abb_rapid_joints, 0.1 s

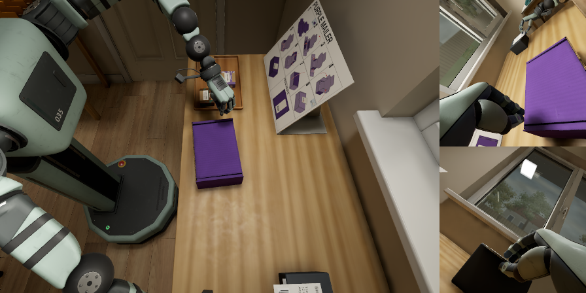R joints 49 41 105 19 -44 -42 -70, 663 -448 856, 78 37 -50, 53 1 85, 8, tips 13 30 105, 17 50 105, 3 52 106, -10 53 103. L joints 111 39 60 105 28 2 -71, 539 71 912, 9 -10 -99, -65 74 -13, 0, tips 11 -34 103, 19 -41 105, 4 -41 105, -11 -42 102. Torso joints 686. Base. Camera 526 -364 1476, 0 48 -88, 100 -1 0
T_ROB_R: MoveAbsJ [49.0,41.0,105.0,19.0,-43.9,-42.3,-69.7], vmax, fine, tool0;
T_ROB_R: g_MoveTo 8.4;
T_ROB_R: Set_thumb [13.0,29.8,104.7];
T_ROB_R: Set_index [17.4,50.0,105.3];
T_ROB_R: Set_middle [3.5,51.6,105.8];
T_ROB_R: Set_ring [-10.4,52.8,102.5];
T_ROB_L: MoveAbsJ [111.2,38.6,60.4,104.9,27.7,2.1,-70.9], vmax, fine, tool0;
T_ROB_L: g_MoveTo 0.0;
T_ROB_L: Set_thumb [11.4,-34.4,103.5];
T_ROB_L: Set_index [18.5,-40.6,105.0];
T_ROB_L: Set_middle [3.8,-41.0,105.0];
T_ROB_L: Set_ring [-10.8,-41.8,102.2];
Set_torso [686.3];
Set_base [0.0,0.0,0.0];

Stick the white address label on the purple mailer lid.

T_ROB_R: MoveAbsJ [48.9,40.9,105.1,18.9,-43.7,-42.4,-69.8], vmax, fine, tool0;
T_ROB_R: g_MoveTo 2.2;
T_ROB_R: Set_thumb [13.0,34.7,104.7];
T_ROB_R: Set_index [17.4,45.0,105.3];
T_ROB_R: Set_middle [2.7,52.5,105.4];
T_ROB_R: Set_ring [-10.3,52.9,102.4];
T_ROB_L: Set_thumb [11.4,-37.2,102.5];
T_ROB_L: Set_index [18.4,-40.0,105.5];
T_ROB_L: Set_middle [3.4,-40.3,104.7];
T_ROB_L: Set_ring [-10.8,-41.7,102.2];
Set_base [0.1,0.0,0.0];
